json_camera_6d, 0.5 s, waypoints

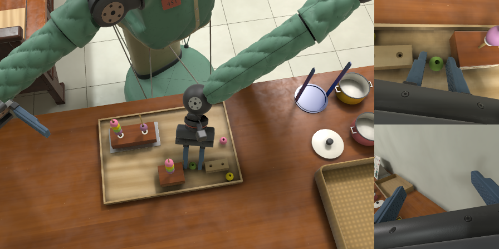R -290 53 592, 83 54 -17, -55 70 -46, 110. L 18 122 1062, -6 93 36, -99 -9 5, 33. Camera 1048, -1 -40 -91
{"right": {"position": [-0.290, 0.053, 0.592], "rotation": [0.125, -0.471, -0.873, -0.547, 0.701, -0.457], "gripper": 0.110}, "left": {"position": [0.018, 0.122, 1.062], "rotation": [-0.080, 0.356, -0.931, -0.995, -0.089, 0.052], "gripper": 0.033}}

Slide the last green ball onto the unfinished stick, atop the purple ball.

{"right": {"position": [-0.290, 0.053, 0.592], "rotation": [0.125, -0.471, -0.873, -0.547, 0.701, -0.457], "gripper": 0.110}, "left": {"position": [0.018, 0.123, 1.062], "rotation": [-0.081, 0.355, -0.931, -0.995, -0.087, 0.054], "gripper": 0.020}}
